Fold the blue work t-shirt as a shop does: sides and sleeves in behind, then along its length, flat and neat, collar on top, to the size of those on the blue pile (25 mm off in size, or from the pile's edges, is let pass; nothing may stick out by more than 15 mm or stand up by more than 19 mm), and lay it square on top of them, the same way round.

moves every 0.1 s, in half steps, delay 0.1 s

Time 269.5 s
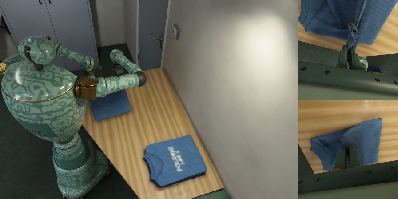C550 R457801546505599489541488410008e494740491 L410801525505599489541488410007e339730547

R482544537491500495500 L481546540492500497500
R481544535494500496500 L482544537492500497500
R484542532494500496500 L482542533494502496500
R486540527494500496500 L484540527494502496500
R489536523496502497500 L487536524494500496500
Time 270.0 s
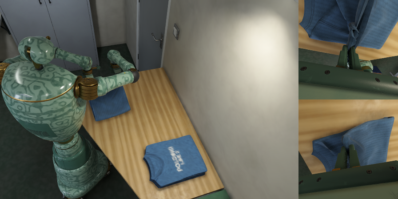C550 R452813556508598481540479411008e482746504 L406813535508598481540480411007e331741548

R492530519496500497500 L492528519
R494516512 L494516512499500498500
hold
hold
hold
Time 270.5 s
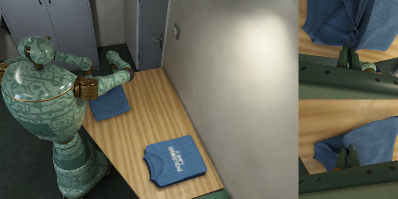C550 R450819560510597477540475412008e475750509 L404819540510597478539476411007e328746548

hold
R494508505 L495508504
R488516512 L490518511
R486522518 L484526518
R485526520 L483530519
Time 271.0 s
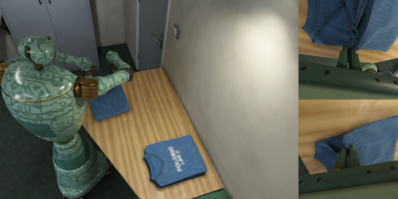C550 R449821561510597478540475412008e473751510 L403821541510597478539476411007e327747547

R483530521503502501500 L483534519
R483530519 L484534518
R484532518 L484536518
R486534518 L486538518
R489532514 L487536515
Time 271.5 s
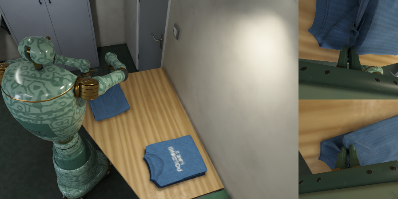C550 R445829567509597478539476411008e464755514 L399830546510597478539476411007e325753546

R490530511 L490532511500498500500
R493526508 L493528508
R494520507 L494522507
R497512504 L497512504
hold
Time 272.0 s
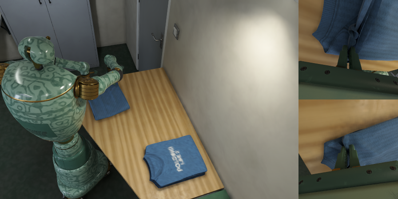C550 R442837570509597478539476411008e456759516 L396839549510597478540475412007e326758543

hold
hold
R499498503505500502506 L499498503506502504507
R498498505511500504514 L498498505512502506515
R498498505519500507500 L497498504519500508500
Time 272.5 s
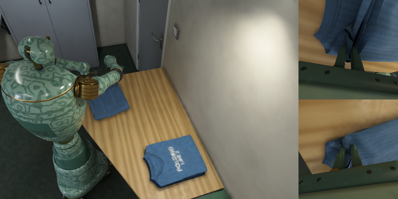C550 R442838571509598481540479411022e456759516 L396839550508598481540479411022e326758543

R498498505526500512506 L497498504526500512506
R495498509528500513500 L496496511528500513500
R493496514530500512504 L492498517529500515504
R490496520531500514500 L490498520529500515500
R491496522529500515500 L490496520528502513500
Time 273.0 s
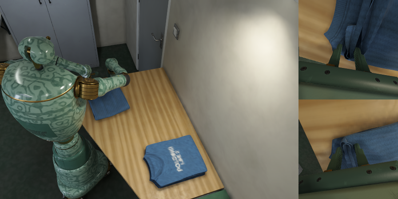C550 R441837574499600505540505409032e468760508 L395839553497600505541506409032e330754544

R491498522523500511500 L490496520525500510500
R491498522519500508500 L490498520519500508500
R490500520512500506500 L488500521512500506500
R490500520505500502503 L488500521504500503503
R490500520 L490502520
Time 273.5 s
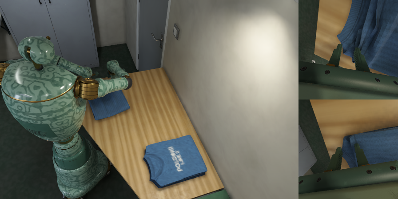C550 R438837580490597522539524411032e472762504 L392839559490597522539525411032e333751544

R490500520 L492500519
R492500519 L491496518
R492496515 L492494515
R494486507497500499500 L495484509499500498500
R498474501495500498500 L501472502496500497500
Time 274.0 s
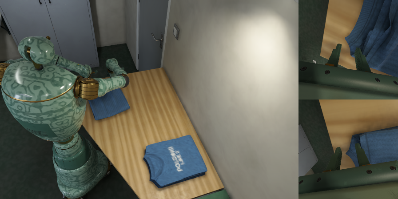C550 R436837585490597522539524411035e467763508 L390838564490597522539524411035e332751545

R502466495494500496500 L502464495494500496503
R505460491491500495503 L502462490491500495500e488472512
R504460485489500496500 L505460487489500496500
R506460480489500496500 L508460481489500496500
R509464472489500496500 L511460473489500496500
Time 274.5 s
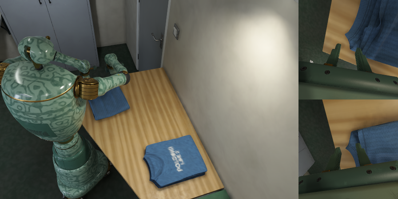C550 R436827582493599515540516410038e468758509 L391828562493599515540516410038e328745548

R512464465489500496504 L512462465489500496504
R513468458488498494500 L514466460489500496500
R514472456488498494500 L514472456489500496500
R515478453489500496500 L517476452491500495500
R515484451491500495500 L517480452491500495500
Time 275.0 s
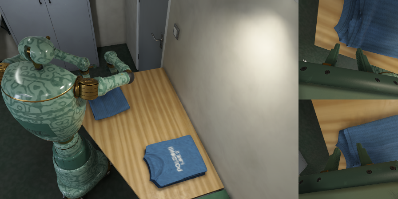C550 R440819572498600506541506409042e475753507 L394819552497600505540506409042e327740549

R515488453492500497500 L516484455492500497500
R513490461493500499503 L513488463495500498503
R509494476495500498500 L509494478495500498500
L503498492497500499500
hold
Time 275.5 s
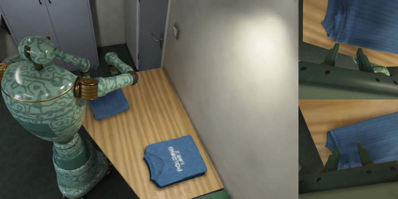C550 R443816563500600500541500409045e482750502 L398816543500600500540500409045e329738549

hold
hold
hold
R506500484 L506498484
R513500467 L514498469
R521498455 L521498455
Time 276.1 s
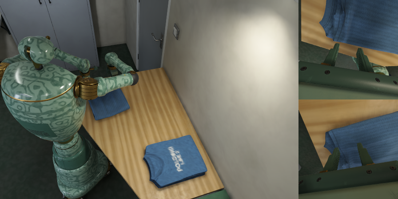C550 R444816561501600500541500409045e482750501 L398816540500600500540500409045e329738549

R521498450 L523500450
R518500454 L521500455
R516500464 L516500464
R509500478 L509498478
R503500492
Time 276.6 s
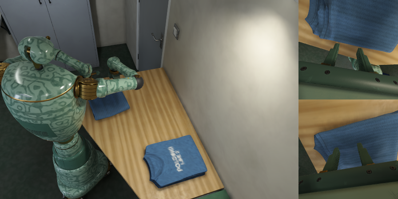C550 R449816550500600500541500409045e490749492 L403816529500600500540500409045e336738547

L499500498
hold
hold
hold
R512502483 L506502480
R527508467 L510508460
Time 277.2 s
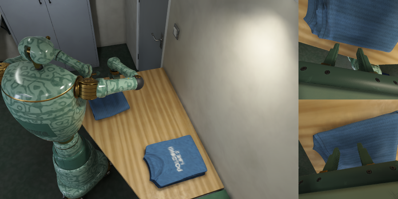C550 R449816549500600500541500409045e491749491 L404816529500600500540500409045e337739547

R535516457 L515516447
R538522453 L516522444
R536528454 L513528448
R533536458 L512536450
R528544465 L511544457
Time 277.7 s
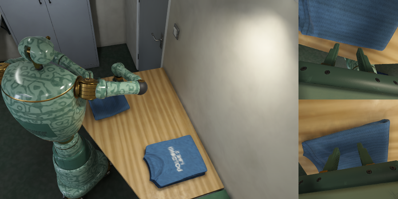C550 R458822539500600500541500409045e497748480 L407821516500600500540500409045e344742543

R524548471500502500500 L510548464
R517550479 L505552473e509550476
R511552486 L503552483e498560477
R506550493 L500550491e494550478
R503540496 L500542496
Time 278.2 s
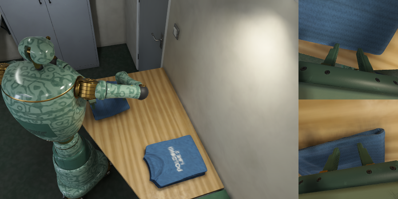C550 R464835532500600500540500408045e497752474 L409835507500600500540500408045e348754536

R501522497500500500497 L501524497
L499508498500500500497
hold
hold
hold
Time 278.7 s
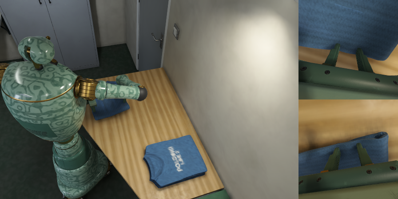C550 R464841531500600500540500409042e496754474 L409841507500600500540500409042e348759533

R499500498
R499500498500500500503
L500498500502500499503
hold
R500500500500500500497 L500500500500500500497
hold
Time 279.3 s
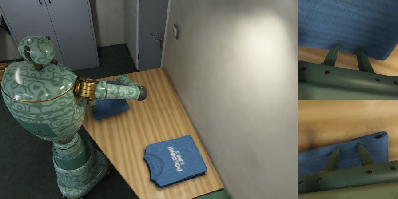C550 R464841531500600500540500409045e496754474 L410841507500600500540500409045e347758533

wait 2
R500502500 L499502498
R500504500 L499506498
R499506498500500500503 L499508498500500500503
R499506498 L500508500
R500506500500500500497 L500508500500500500497
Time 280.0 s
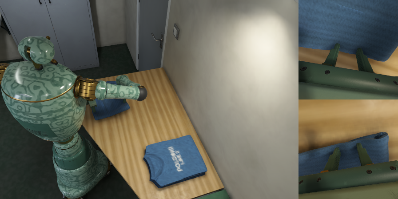C550 R464841531500600500540500408045e496754474 L409842507500600500540500409045e348759533

R500506500 L500508500500500500490
R500506500
L498506501500500500509
R500506500
hold
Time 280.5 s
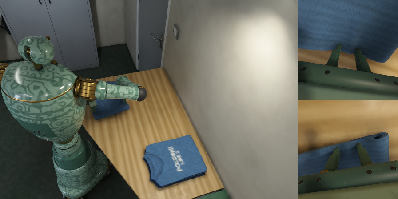C550 R464843531500600500540500408042e496755475 L410843507500600500541500409037e348760532

R500506500500500500503 L498508501
hold
R499506498
R499508498500500500497
hold
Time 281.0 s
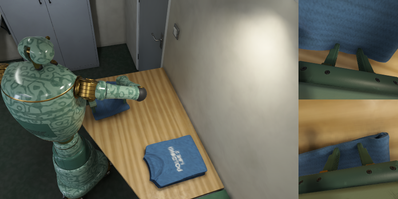C550 R464843531500600500540500408045e496755475 L410843507500600500541500409043e348760532

hold
hold
hold
R499486498 L499486503
R499464498500500500503 L500466504
R496448500 L503450505
